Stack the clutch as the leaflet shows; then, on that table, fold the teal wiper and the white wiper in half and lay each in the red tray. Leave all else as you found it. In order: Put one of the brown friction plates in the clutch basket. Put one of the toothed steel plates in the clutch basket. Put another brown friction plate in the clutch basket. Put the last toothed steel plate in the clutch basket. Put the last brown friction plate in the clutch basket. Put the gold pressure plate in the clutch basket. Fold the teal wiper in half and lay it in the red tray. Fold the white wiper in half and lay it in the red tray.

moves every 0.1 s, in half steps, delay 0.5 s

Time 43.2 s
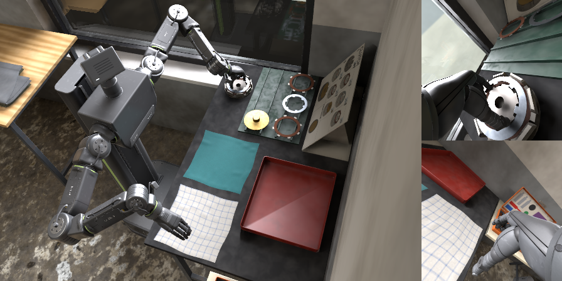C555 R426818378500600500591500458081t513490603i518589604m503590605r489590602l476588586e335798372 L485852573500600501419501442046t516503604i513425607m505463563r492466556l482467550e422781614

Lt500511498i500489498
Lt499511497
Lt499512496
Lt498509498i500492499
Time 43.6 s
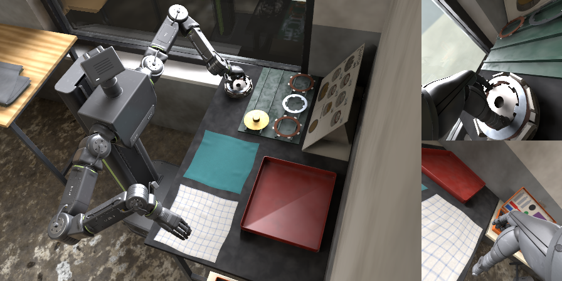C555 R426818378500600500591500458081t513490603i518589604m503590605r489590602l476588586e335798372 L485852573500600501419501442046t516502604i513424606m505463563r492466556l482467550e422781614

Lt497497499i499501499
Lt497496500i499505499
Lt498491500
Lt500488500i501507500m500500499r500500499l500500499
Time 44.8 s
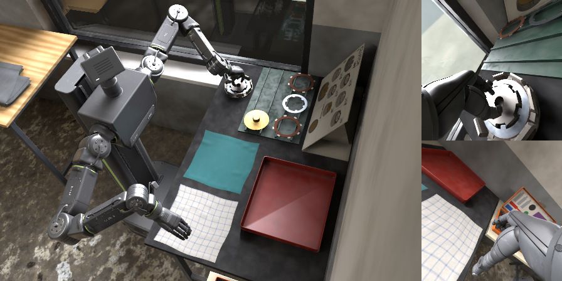C555 R426818378500600500591500458081t513490603i518589604m503590605r489590602l476588586e335798372 L485852573500600501419501442021t513483604i513436606m505463561r492466554l482467549e422781614

hold
L498480501
L501460502
L515442501497500499500
L535436498495498498500
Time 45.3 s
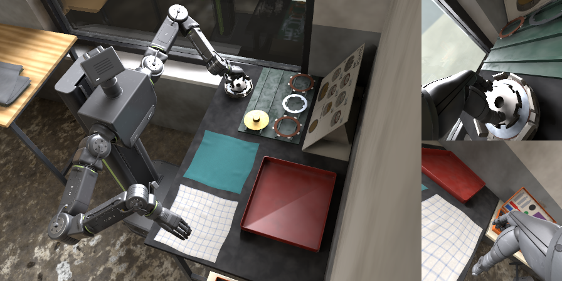C555 R426818378500600500591500458081t513490603i518589604m503590605r489590602l476588586e335798372 L485852573500600501419501442034t512493605i512430606m505463562r492466556l482467550e422781614

L575452495492498494500
L608472494491496493500
L633492494488496491500
L643500492488496489500
L647502491487496488500
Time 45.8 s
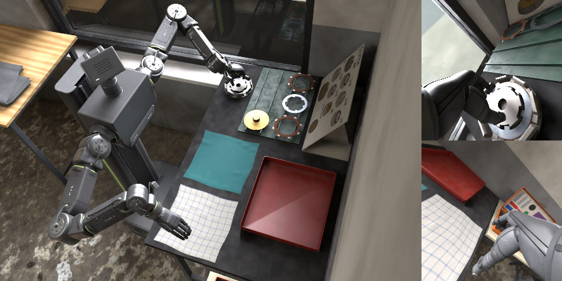C555 R426818378500600500591500458081t513490603i518589604m503590605r489590602l476588586e335798372 L487846573501600500419501442034t512493605i512430606m505463562r492466556l482467550e420780615

L649502490487496488500
L650504492487496488500
L650504492487496488500e583544433
L646504494487496488500e584538424
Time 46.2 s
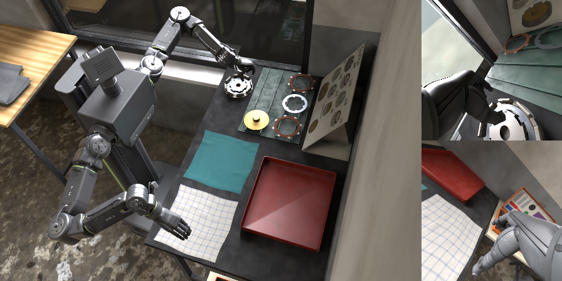C555 R427818378500600500591500458081t513490603i518589604m503590605r489590602l476588586e335798372 L504842572504600495420500440034t512493605i512430606m505463562r492466556l482467550e430786611

L641502491489496487500
L625502493490496489500
L608502494492496488500
L583502496494496489500
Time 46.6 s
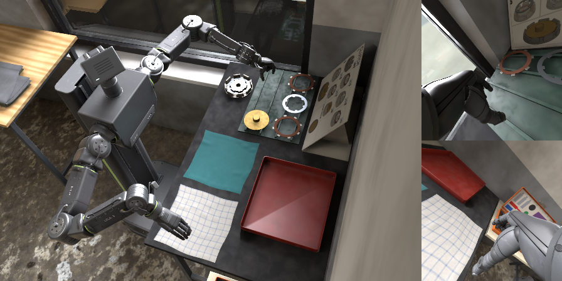C555 R426818378500600500591500458081t513490603i518589604m503590605r489590602l476588586e335798372 L528843570509599488421499438034t512493605i512430606m505463562r492466556l482467550e443794602

L563502497
L537502498498498494500
L518502498
L506502500
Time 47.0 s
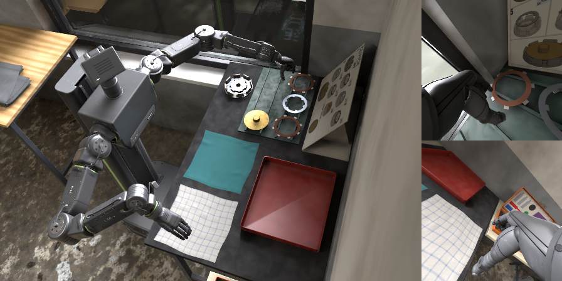C555 R427818378500600500591500458081t513490603i518589604m503590605r489590602l476588586e335798372 L550843569513597481422498437034t512493605i512430606m505463562r492466556l482467550e455798589

hold
hold
hold
L499514498
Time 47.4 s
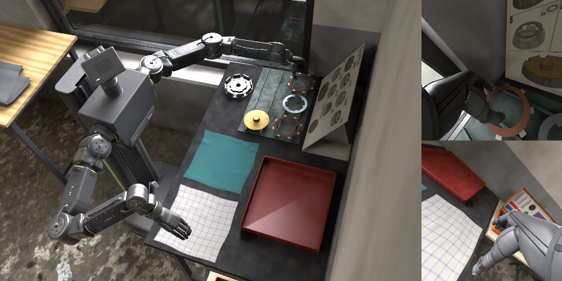C555 R427818378500600500591500458081t513490603i518589604m503590605r489590602l476588586e335798372 L560844568517596479423499436034t512493605i512430606m505463562r492466556l482467550e460800582

L499528498
L501540497
L499542498
L499536498
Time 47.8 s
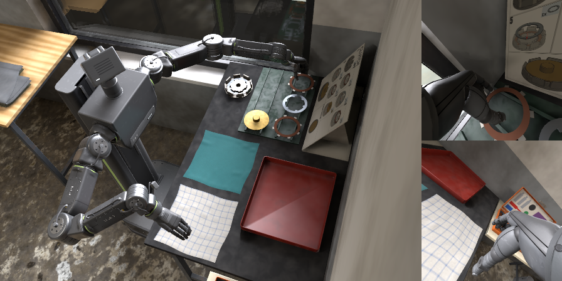C555 R426818378500600500591500458081t513490603i518589604m503590605r489590602l476588586e335798372 L560844568518596479423500436034t512493605i512430606m505463562r492466556l482467550e460800582

L497530499
L498526501
L498522501
L498516501
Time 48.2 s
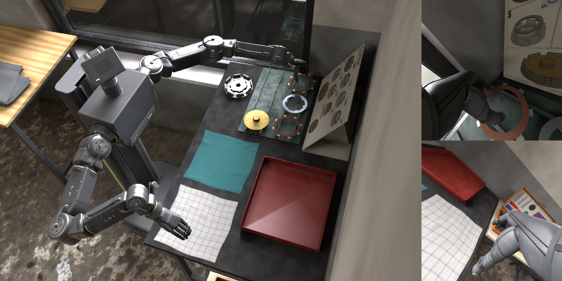C555 R426818378500600500591500458081t513490603i518589604m503590605r489590602l476588586e335798372 L561849568518596479423500436034t512493605i512430606m505463562r492466556l482467550e461802580

hold
hold
hold
hold
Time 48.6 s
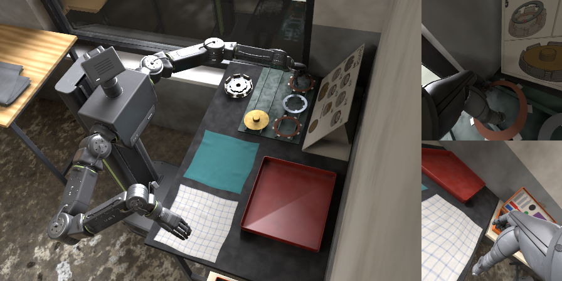C555 R426818378500600500591500458081t513490603i518589604m503590605r489590602l476588586e335798372 L561855568518596479423500436034t512493605i512430606m505463562r492466556l482467550e461804579

Lt500506500i500493500
Lt500512500i500487500
Lt500514500i500486499
hold
Lt500509498i500492498
Lt501510497i501491497
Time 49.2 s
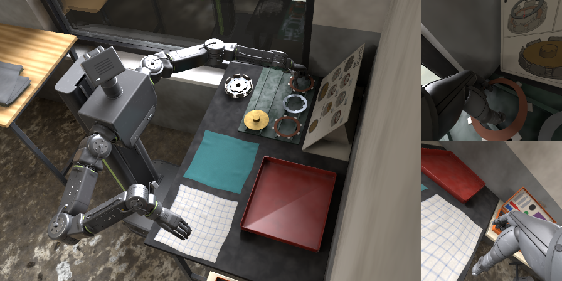C555 R426818378500600500591500458081t513490603i518589604m503590605r489590602l476588586e335798372 L561855568518596479423500436035t512494605i512428606m505463562r492466556l482467550e461805579

Lt501511497i501490497
Lt501513497i501488497
Lt501514497i500487496
Lt501515496i500485495
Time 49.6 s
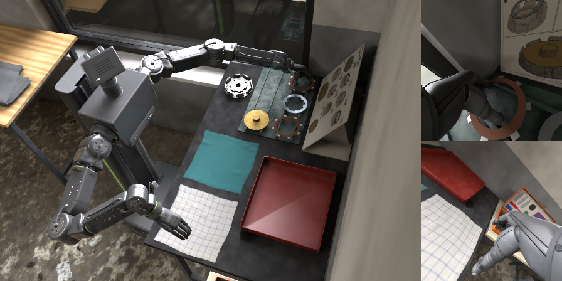C555 R427818378500600500591500458081t513490603i518589604m503590605r489590602l476588586e335798372 L561855568518596479423500436045t512500606i512421607m505463562r492466556l482467550e461805579

Lt501516495i500483494
Lt501517494i500482494
Lt501519493i500481493
Li499480492
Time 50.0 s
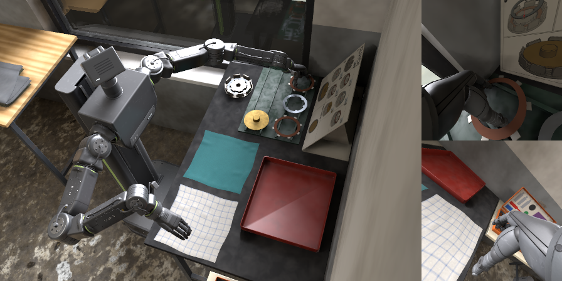C555 R427818378500600500591500458081t513490603i518589604m503590605r489590602l476588586e335798372 L561855568518596479423500436046t513501606i513422607m505463562r492466556l482467550e461805579

L498488501t502519495i499478492
L498470501t503519495i500477491
L492448501i500476490
L479428501t502520494i500475490
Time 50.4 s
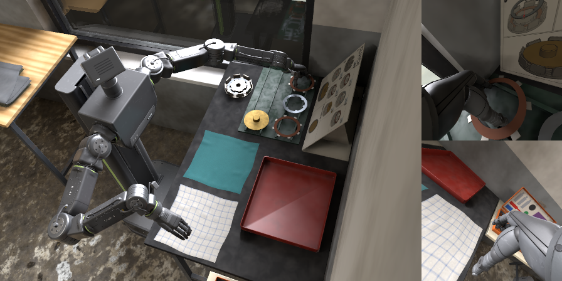C555 R426818378500600500591500458081t513490603i518589604m503590605r489590602l476588586e335798372 L561855568518596479423500436045t513500605i513421607m505463562r492466556l482467550e461805579

L453428504500506500500t501521493i500475489e468466560
L413446507500512500500t501523492i500475488e442466590
L379472511500516500500e417462609
L358488511501520502500t504526492i501475488
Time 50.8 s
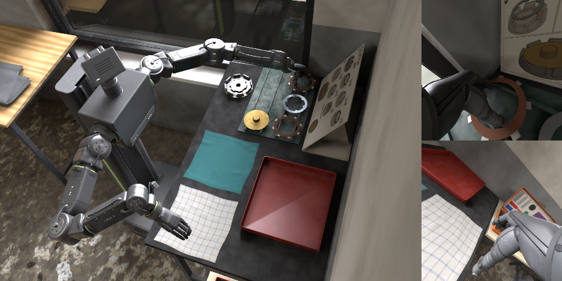C555 R427818378500600500591500458081t513490603i518589604m503590605r489590602l476588586e335798372 L561852568518596479423500436045t514499605i513420606m505463562r492466556l482467550e461803580

L347496511501522502500t500526492i501475487
L345498510499522503500t499527492i501475487
L345500510499522503500t498527491
L343500510499522504500t498527491
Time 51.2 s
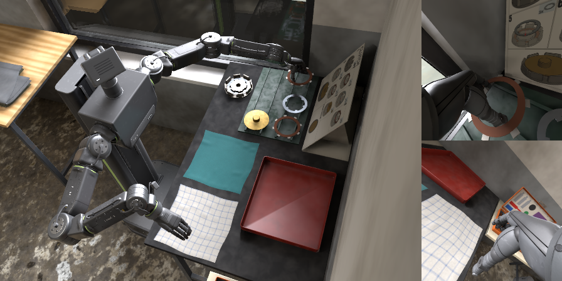C555 R427818378500600500591500458081t513490603i518589604m503590605r489590602l476588586e335798372 L551843569518596479421501439043t513496605i512417606m505463562r492466556l482467550e453798592

L345500510499522504500t499528490e387430552
L345500510499522504500t498528490i501474487
L355500508497520503500t499529489i501474486
L367502508497518503500t503531489
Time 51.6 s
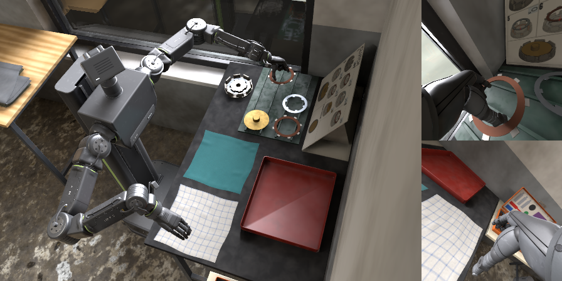C555 R426818378500600500591500458081t513490603i518589604m503590605r489590602l476588586e335798372 L527842570516596477414502448044t512496605i513417606m505463562r492466556l482467550e436789608

L388506507497514503500t504531488
L411516506499510503500t503532488i501473486
L436526503499508503500t500532486i501472485
L455532503t500533485i501471485
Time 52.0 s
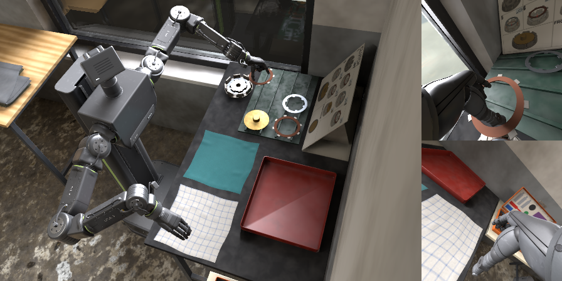C555 R426818378500600500591500458081t513490603i518589604m503590605r489590602l476588586e335798372 L504842572513596476409502458044t510497605i513418606m505463562r492466556l482467550e418778615

L472530504t502534485i501471485
L484520501i501470484
L492512501i501470484
Li501470484
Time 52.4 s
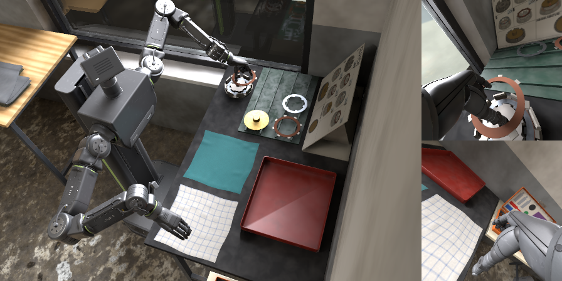C555 R426818378500600500591500458081t513490603i518589604m503590605r489590602l476588586e335798372 L489844573511596475407501464045t511498606i513419606m505463562r492466556l482467550e406772617

Lt503534484i501469483
Lt503535484
hold
Li501468483
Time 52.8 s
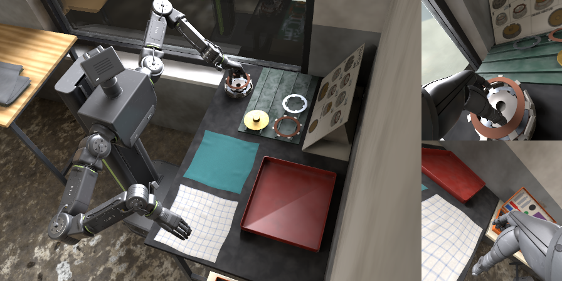C555 R426818378500600500591500458081t513490603i518589604m503590605r489590602l476588586e335798372 L485848573510596474406501465045t511499606i513419606m505463562r492466556l482467550e405772617

Lt502535483i502468482
L498502501500498500500t502536483
L499510496499498503500
L498518494t503535484
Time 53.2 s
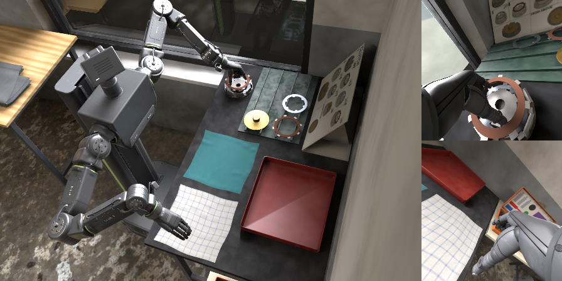C555 R426818378500600500591500458081t513490603i518589604m503590605r489590602l476588586e335798372 L485849573510596474406500466045t511499606i513420606m505463562r492466556l482467550e405772617

L499520496499498503500
L499516498t504535484
hold
L498504501t504534485
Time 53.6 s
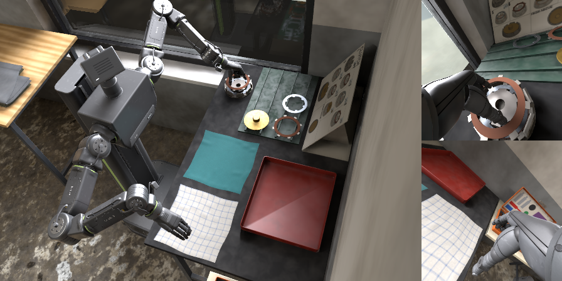C555 R426818378500600500591500458081t513490603i518589604m503590605r489590602l476588586e335798372 L485849573510596474406500465045t511499606i513420606m505463562r492466556l482467550e405772617

Li501467482
Lt504534485
hold
hold
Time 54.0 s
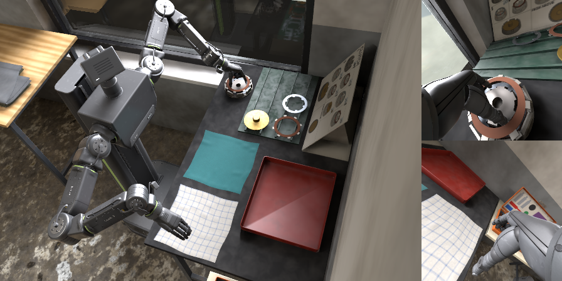C555 R427818378500600500591500458081t513490603i518589604m503590605r489590602l476588586e335798372 L485852572509596474407499464045t512499606i513420606m505463562r492466556l482467550e407773617

Lt503536484
Lt500510497i499493497
Lt499499498i499505499
Lt499496498i500507499
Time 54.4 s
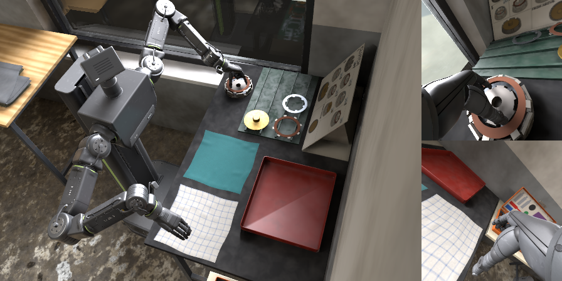C555 R426818378500600500591500458081t513490603i518589604m503590605r489590602l476588586e335798372 L485852572509596474407499464045t514499606i513420606m505463562r492466556l482467550e407774617

Lt499494499
Lt499496500i500501499
Lt499500500i499500500
Lt501484499i501517499m500500499r500500499l501500499
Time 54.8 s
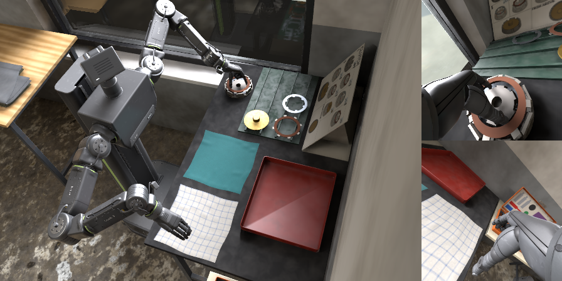C555 R426818378500600500591500458081t513490603i518589604m503590605r489590602l476588586e335798372 L485852572509596474407499464044t513499605i513420606m505463562r492466556l482467550e407774617

Lt500499500i500503500m501500500r500499500l501500500
Lt501488499i501512499m500500499r500500499l500500499
Lt500506500i500493500m500500501r500500501l500500501
Lt500505500i500495500
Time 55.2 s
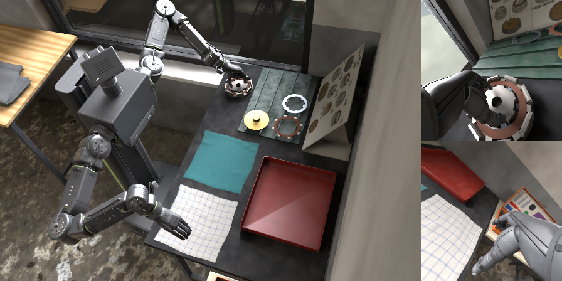C555 R426818378500600500591500458081t513490603i518589604m503590605r489590602l476588586e335798372 L485852572509596474407499464037t512494605i513426605m505463562r492466556l482467550e407774617

hold
hold
Lr500500499
hold
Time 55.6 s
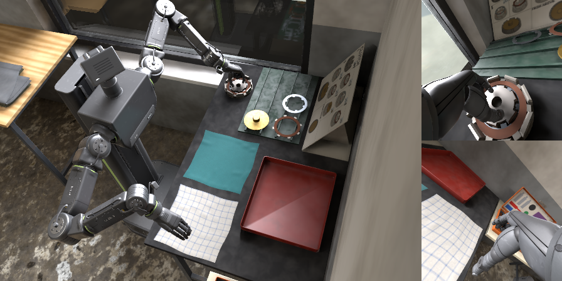C555 R426818378500600500591500458081t513490603i518589604m503590605r489590602l476588586e335798372 L485852572509596474407499464023t513485604i513436605m505463562r492466555l482467550e407774617

hold
L498480501
L499462498
L512442492503496501500
L531436481503492503500
L564452465508484504500
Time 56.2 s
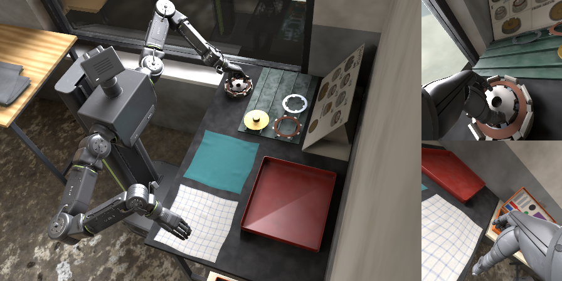C555 R426818378500600500591500458081t513490603i518589604m503590605r489590602l476588586e335798372 L485852572509596474407499464033t512492604i513429605m505463563r492466555l482467551e407774617

L594474448510476505500
L615492434511470507500
L624500429512468509500
L609500435511472507500
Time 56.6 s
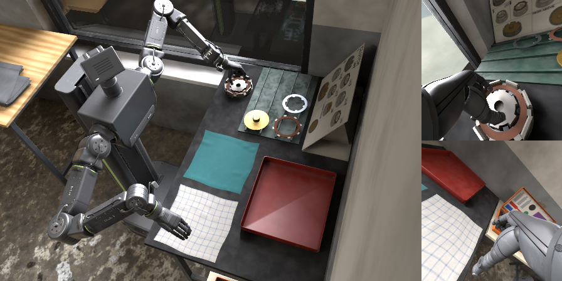C555 R426818378500600500591500458081t513490603i518589604m503590605r489590602l476588586e335798372 L487845571509596475407499462033t512492604i513429605m505463563r492466555l482467551e407772617

L587502446510476505500
L571502454508480504500e593546438
L568504457508480504500e589514433
L586502449510478505500e604480411
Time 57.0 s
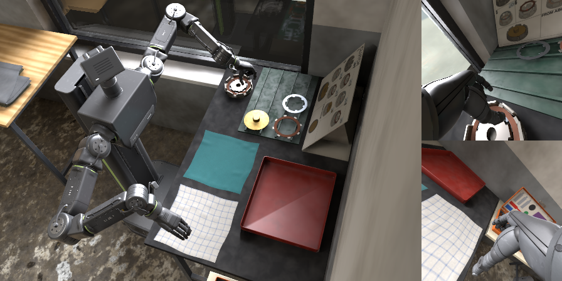C555 R427818378500600500591500458081t513490603i518589604m503590605r489590602l476588586e335798372 L503842563508598481414497450033t513492604i513429605m505463563r492466555l482467551e427783613

Re502496499 L607500442513474506500e617448381
L622496436517470505500e619442355
L622492438517468505500e605444340
L612490444516472503500e586458339
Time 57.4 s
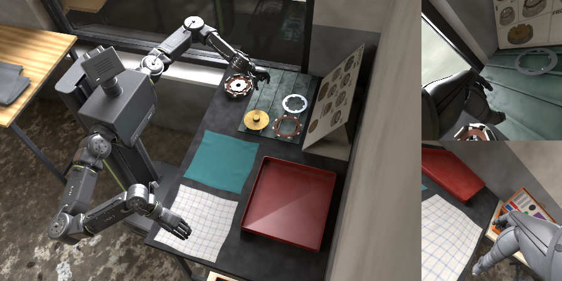C555 R426818378500600500591500458081t513490603i518589604m503590605r489590602l476588586e335798372 L516843555506599486421496439033t513492604i513429605m505463563r492466555l482467551e443793603

L595492450511476502500e568470343
L575494461509480501500e546480363
L555494470506484500500e529492390
Re506510500 L534496482e517498428
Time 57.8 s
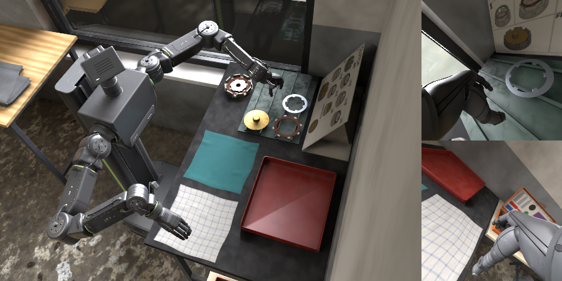C555 R427818378500600500591500458081t513490603i518589604m503590605r489590602l476588586e335797372 L536845544501600494432497427033t513492604i513429605m505463563r492466555l482467551e461786582

L518500492
hold
hold
hold
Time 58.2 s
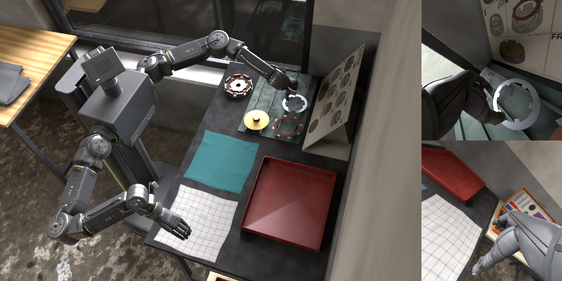C555 R427818378500600500591500458081t513490603i518589604m503590605r489590602l476588586e334797372 L547844538499600499440499420033t513492604i513429605m505463563r492466555l482467551e470781560

hold
L497516499
L497530499
L497540499
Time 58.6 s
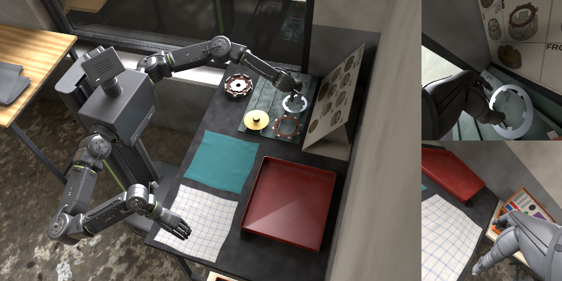C555 R426818378500600500591500458081t513490603i518589604m503590605r489590602l476588586e335798372 L550844537500600500441500419033t513492604i513429605m505463563r492466555l482467551e471782556

L497542499
L497536499
L498532501
L498526501
L498524501
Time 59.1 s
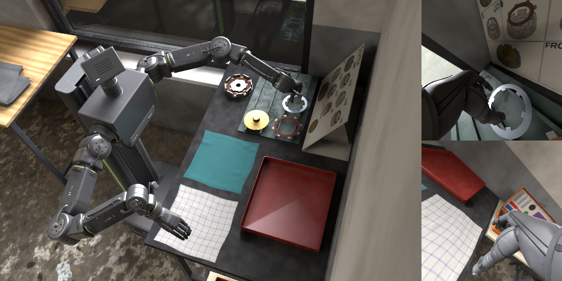C555 R426818378500600500591500458081t513490603i518589604m503590605r489590602l476588586e335798372 L550847537500600500441500419033t513492604i513429605m505463563r492466555l482467551e471784555

hold
L498508501
hold
hold
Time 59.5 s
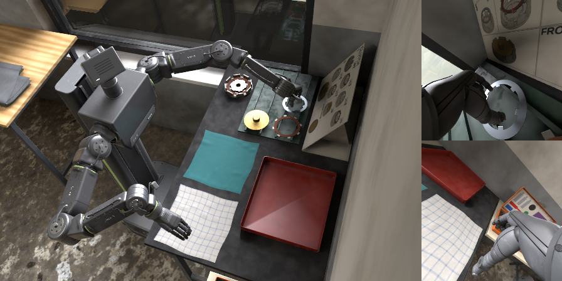C555 R426818378500600500591500458081t513490603i518589604m503590605r489590602l476588586e335798372 L550853536500600500441500419033t513492604i513429605m505463563r492466555l482467551e472787554

hold
Lt500505500i500494500
Lt500511500i500489500
Lt500514500i500486500
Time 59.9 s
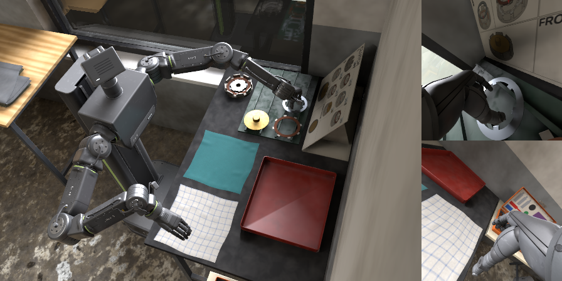C555 R426818378500600500591500458081t513490603i518589604m503590605r489590602l476588586e335798372 L550855536500600500441500419033t513492604i513429605m505463563r492466555l482467551e472788553

hold
Lt500509499i500492499
Lt500511498i500490498
Lt500512497i500489497
Lt500513496i500488496
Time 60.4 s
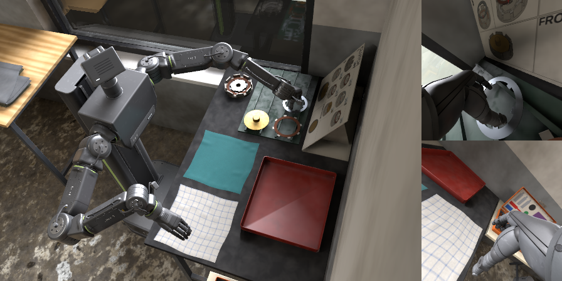C555 R426818378500600500591500458081t513490603i518589604m503590605r489590602l476588586e335798372 L550856536500600500441500419044t512499606i513421606m505463563r492466555l482467551e472788553

Lt500515496i500487496
Lt500516495i500486495
Lt500518495i500485495
Lt500518494i500483494
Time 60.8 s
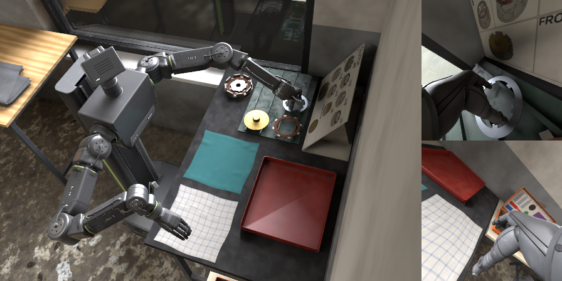C555 R426818378500600500591500458081t513490603i518589604m503590605r489590602l476588586e335798372 L550856536500600500441500419045t513500606i513421607m505463563r492466555l482467551e472788553

Lt500520493i500482493
Lt500520492i500480492
L498488501t501521492i500478491
L498470501t501521493i500477491
L493446505502502499500t499521494i500476490
L484428510500506500500t500521493i501475489e491454535
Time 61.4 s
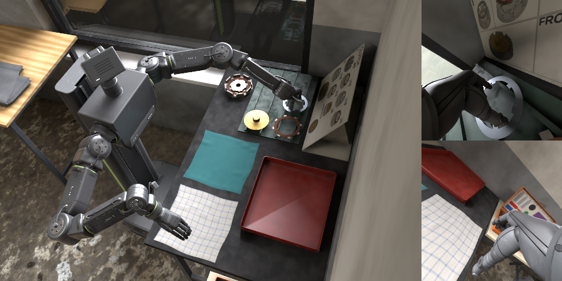C555 R426818378500600500591500458081t513490603i518589604m503590605r489590602l476588586e335798372 L550856536500600500441500419045t513500605i513422607m505463563r492466555l482467551e472788553

L466430523500520500500t501521493i501474488
L440448536500538500500t503522493i501474488
L416470551500554500500t501523493i501474487
L398486559500564500500t499523493i501473487
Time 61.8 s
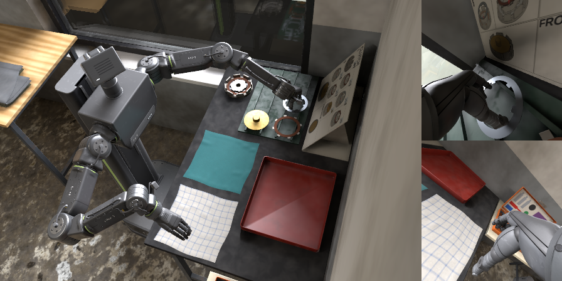C555 R427818378500600500591500458081t513490603i518589604m503590605r489590602l476588586e335798372 L550852536500600500441500419045t514500605i512421607m505463563r492466555l482467551e472786554

L390496562499568503500t500524493i500473486e409500659
L386500561499570503500i501472486
L384502557499570503500t501526492i501472485
L384502557499570503500t500527491i501473485
